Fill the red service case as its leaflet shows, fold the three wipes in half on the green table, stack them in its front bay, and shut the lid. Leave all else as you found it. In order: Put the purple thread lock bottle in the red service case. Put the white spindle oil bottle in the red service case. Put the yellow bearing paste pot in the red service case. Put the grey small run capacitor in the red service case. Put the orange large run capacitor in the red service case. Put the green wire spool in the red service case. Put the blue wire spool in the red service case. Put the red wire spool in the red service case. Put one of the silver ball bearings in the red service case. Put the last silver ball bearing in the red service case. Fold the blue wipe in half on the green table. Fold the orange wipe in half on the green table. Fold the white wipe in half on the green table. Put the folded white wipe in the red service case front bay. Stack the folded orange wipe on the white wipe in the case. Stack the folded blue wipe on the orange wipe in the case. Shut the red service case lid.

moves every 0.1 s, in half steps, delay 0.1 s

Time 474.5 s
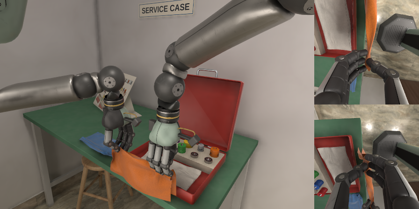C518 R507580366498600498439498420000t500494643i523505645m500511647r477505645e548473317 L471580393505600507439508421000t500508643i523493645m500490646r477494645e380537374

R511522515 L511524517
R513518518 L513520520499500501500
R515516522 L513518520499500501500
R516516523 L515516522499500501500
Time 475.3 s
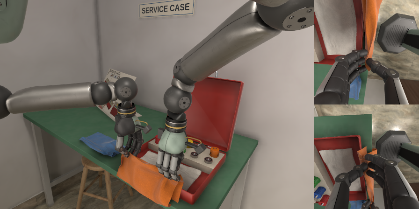C518 R514590374498600498439497420000t500494643i523505645m500511647r477505645e545477322 L478590401502600503439504421000t500508643i523493645m500490646r477494645e389537375

R515512522 L516514523499500501500
R516512523 L516512523
R516512523501500499500 L513512523
R516510520 L513512523
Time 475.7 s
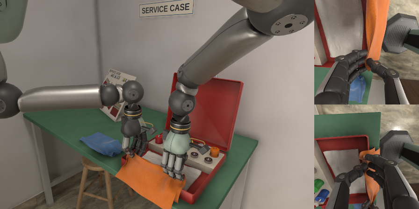C518 R518593379498600498439497420000t500494643i523505645m500511647r477505645e543479325 L482594406501600502439502421000t500508643i523493645m500490646r477494645e395536377

R516510520 L515510522
R515510522 L515510522
R513510520 L515510522
R515510519 L515508522499500499500
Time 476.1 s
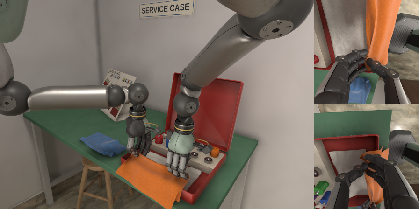C518 R521596384498600499439498420000t500494643i523505645m500511647r477505645e541480329 L486597411501600502439502421000t500508643i523493645m500490646r477494645e399535379

R515508519 L513508520
R515508519 L513508520
R513508520 L513508520
R515508519 L513508520
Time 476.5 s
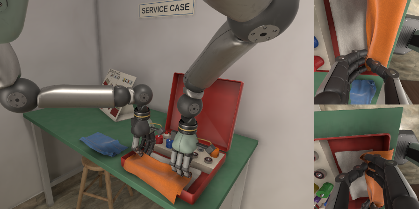C518 R525598389498600499439498420000t500494643i523505645m500511647r477505645e538481332 L489599416501600501439502421000t500508643i523493645m500490646r477494645e404533382

R515506519 L512508519
R513506518 L513506520
R512508519 L513508520
R513508518 L512508519
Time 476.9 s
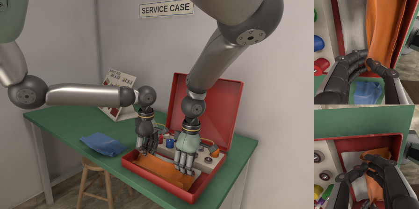C518 R529601394498600499439498420000t500494643i523505645m500511647r477505645e534483337 L493601421501600501439502421000t500508643i523493645m500490646r477494645e410531386

R513508518 L511508517
R512508516 L511508517
R512508516 L511508517
R511506515 L509506516
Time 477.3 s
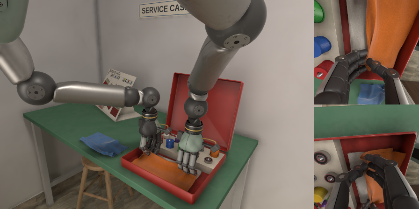C518 R532603398498600499439498420000t500494643i523505645m500511647r477505645e530485341 L496604425502600501439502421000t500508643i523493645m500490646r477494645e414529389

R509506513 L508506514
R508504509 L507504510
R503502506 L503502506
L500500503
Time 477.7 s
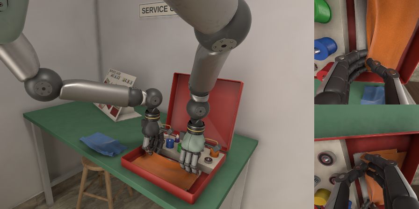C518 R534605401498600499439498421000t500494643i523505645m500511647r477505645e527486344 L498605428502600501439502421000t500508643i523493645m500490646r477494645e417527391

hold
hold
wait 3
L496498501
hold
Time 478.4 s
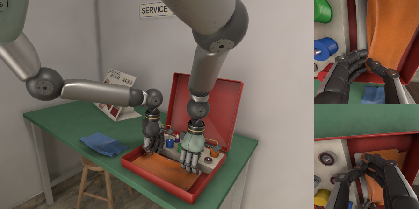C518 R534605401499600499439498421000t500494643i523505645m500511647r477505645e527486344 L499605428502600501439502421000t500508643i523493645m500490646r477494645e417527391

hold
hold
R499498496t500503499m500495498 L496498496t500497499
R496498493t500499500i500502501m500496499r500502501 L495498494t500500501i500498500m500502499r500497501
R495496491t500493501i500508501m500502499r500508501 L493498495t500507502i500493501m500496500r500491502
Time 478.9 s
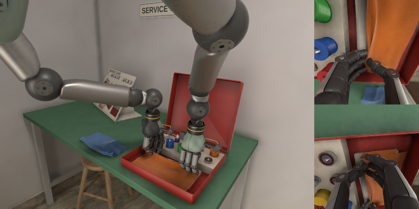C518 R534605401498600499439498421000t500493643i523505645m500511647r477505645e527486344 L498605428502600501439502421001t500508643i523493645m500490646r477494645e416527390

R495496491t500495501i500505501m500500499r500505501 L492498494t500505502i500495501m500498500r500494502
R493498493t500492502i500507501m500504500r500507501 L493498493t500508501i500494501m500495500r500493501
R492498494t500491501i500507501m500506501r500507501 L496498493t500509500i500493500m500493500r500492500
R494494497t500490500i500509500m500508500r500509500 L496494496t500508500i500492500m500493500r500492500
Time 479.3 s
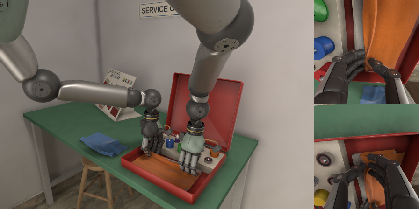C518 R533605400499600499439498421008t500487645i523512646m500512646r477512647e528486343 L497605427502600501439502421010t500515645i523487646m500487646r477487647e415528390

R497490497t500493500i500507500 L497490497t500506500
R497490497m500504500r500504500 L499490499
R497490497 L499490499i500499500r500499500
R497486497 L496484496m500499500
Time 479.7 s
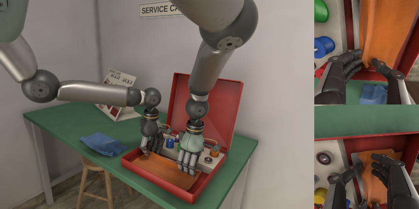C518 R533603399499600499439498421022t500479645i523520646m500519646r477519647e529485342 L497604427502600501439502421023t500521645i523480646m500481646r477480647e414528389

R496480496 L493480495
R490482493 L490482493
R485484489t500502500i500498500m500498500r500498500 L486486485t500498500i500501500m500501500r500502500
R478490482t500501500i500499500m500499500r500499500e512490492 L480492478500500503500r500501500
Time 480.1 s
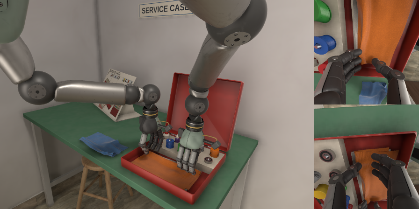C518 R532600398499600499439498421023t500479645i523520647m500520647r477520647e532483340 L496600426502600501439502421024t500522645i523480646m500480646r477480647e413529388

R471496478501500499500t500504499i500498500m500498500r500498500 L476494474t500497499r500502500
R468500475t500501500 L471498472499500501500t500499500
R471504478501500499500i500499500 L474500472499500501500r500499500
R479508484t500503499i500498499m500498499r500498499 L481506479t500497500i500501500m500501500r500501500
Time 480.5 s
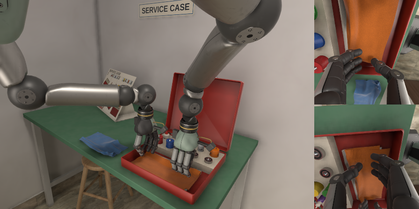C518 R526600394500600500439499421019t500481645i523518646m500518647r477518647e535482337 L491600420500600501439501421021t500520645i523481646m500481646r477482647e407532384

R488512490t500501500i500499500m500499500r500499500 L488512490t500499500
R494516497 L494516497i500499500m500499500r500501500
R497516500t500503499i500498500m500498500r500498500 L496518498t500497499i500501500m500502500r500502500
R499512499t500507498i500496499m500496499r500496499 L497514500t500499500m500501500r500501500
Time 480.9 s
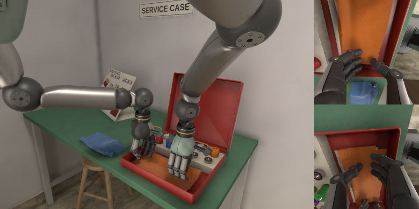C518 R524603392500600500439500421017t500482644i523517646m500517646r477517647e535484335 L489603418500600501439500421019t500518645i523481646m500481646r477482647e405533383

R497508497t500499500i500501500m500501500r500500501 L499508499t500500501i500499500m500499500
Rt500498501i500500501m500501500r500501500 Lt500497500i500501500m500501500r500502500
Ri500501501m500501501 Lt500500501r500501500
Lt500499500i500501500m500501500
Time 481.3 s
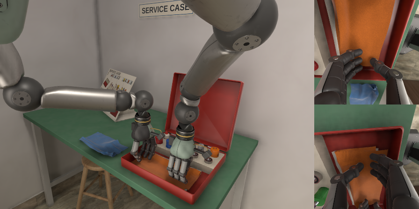C518 R524605392500600500439500421016t500483644i523516647m500516647r477516646e534485336 L489605418500600501439500421016t500517645i523482646m500483646r477484646e405533383

Lt500501500i500502500m500502500
Lt500501500m500501500
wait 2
R497496500
hold
R499498501
hold
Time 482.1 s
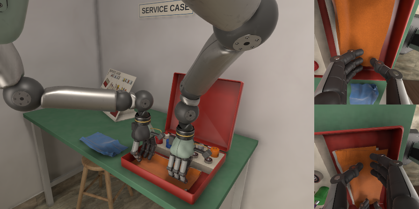C518 R524604392500600500439500421016t500483645i523516647m500516647r477516646e534485336 L489605418500600501439500421016t500517645i523484646m500484646r477484646e405533383

hold
R497502497
R499506496
R500508497
